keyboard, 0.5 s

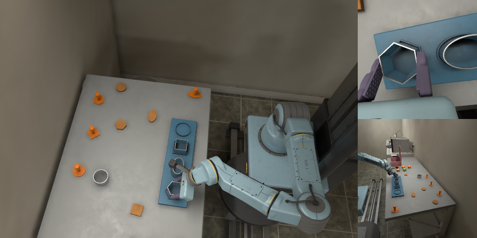R 64 1223 469, -59 80 8, 12 -2 99, 51. Base. Camera 1276, 5 85 52, 100 -6 0

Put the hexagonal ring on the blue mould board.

> f5 x10
